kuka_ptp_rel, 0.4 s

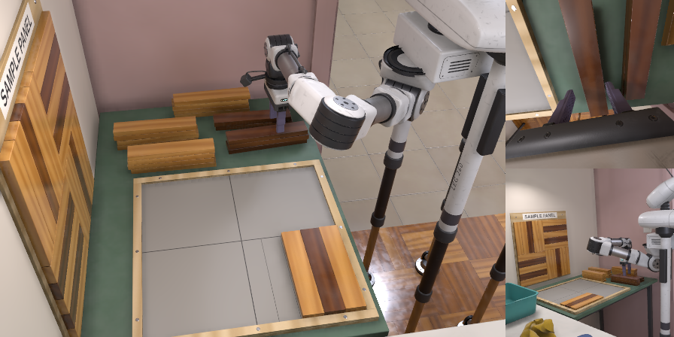R joints -43 108 80 137 -110 -84 -93, 517 -156 82, 0 1 -100, -3 -100 -1, 57. Torso joints 536. Base. Camera 904 984 977, -20 -72 -67, -96 27 0

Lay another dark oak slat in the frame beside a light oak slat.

PTP_REL {A1 1.26, A2 0.02, A3 0.63, A4 -0.15, A5 0.45, A6 0.08, A7 -0.17}
